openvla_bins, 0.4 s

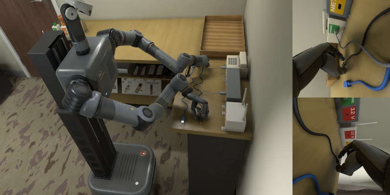R 285 105 1253, 3 100 -3, 92 -4 -38, 12, tips 16 26 123, 25 66 125, 6 44 75, -13 40 67. L 367 -209 1554, 24 5 97, -96 18 22, 12, tips 16 -27 124, 25 -66 125, 6 -44 74, -13 -40 67. Base. Camera 1002, -14 -71 -70

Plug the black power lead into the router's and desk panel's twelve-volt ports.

128 128 128 128 128 128 15 127 131 129 127 123 128 128 128 128 128 128 128 128 128 128 128 128 128 7 128 122 128 127 132 128 128 128 128 128 128 128 128 128 128
